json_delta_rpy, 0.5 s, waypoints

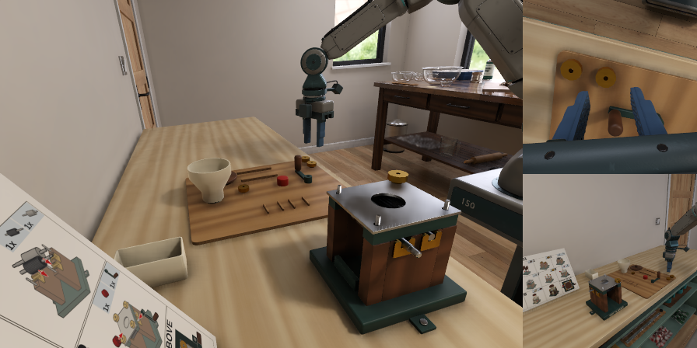R 440 -373 95, 0 1 -100, -30 95 0, 43. Base. Camera 824 374 342, -25 -89 -39, -95 30 -6

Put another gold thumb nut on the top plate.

{"arm": {"position": {"x": 0.2, "y": -5.9, "z": -13.4}, "rotation": {"roll": -0.4, "pitch": -0.5, "yaw": 3.2}, "grip": 0.35}}
